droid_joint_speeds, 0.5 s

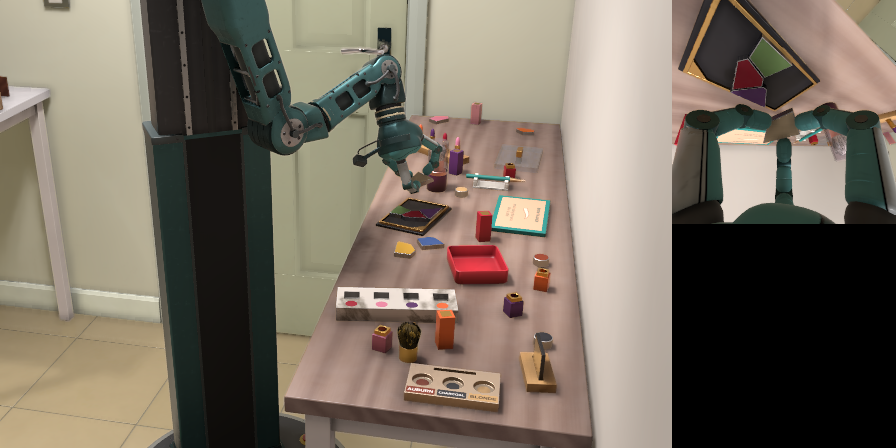R joints -109 11 99 -28 -113 -40, -5 418 76, -11 48 -87, -80 47 36, 30, tips 0 -25 137, 19 11 137, -20 11 137. Torso joints 777. Base. Camera 1456 -340 710, -85 33 -41, 36 93 0

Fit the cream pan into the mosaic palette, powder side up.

[-0.14, 0.48, -0.96, -0.24, 0.10, -0.71, 0.90, 0.000, 0.000, 0.000, 0.000, 0.000, 0.000, 0.000, 0.000, 0.000, 0.000, 0.000, 0.000, 0.000]
